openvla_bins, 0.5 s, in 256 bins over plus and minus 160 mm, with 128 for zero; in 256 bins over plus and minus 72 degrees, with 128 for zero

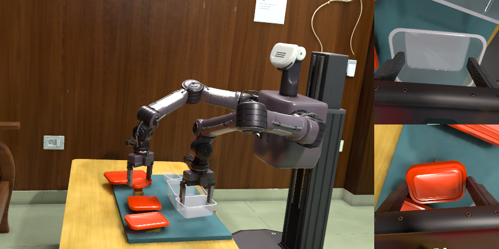R -202 237 1932, -9 97 22, 64 -11 76, 99. L 34 292 1741, -9 97 21, 89 -2 46, 107. Base. Camera 751, 9 -97 -21

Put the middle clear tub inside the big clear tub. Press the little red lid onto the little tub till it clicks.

169 103 185 133 86 119 211 126 82 149 131 99 122 253 128 128 128
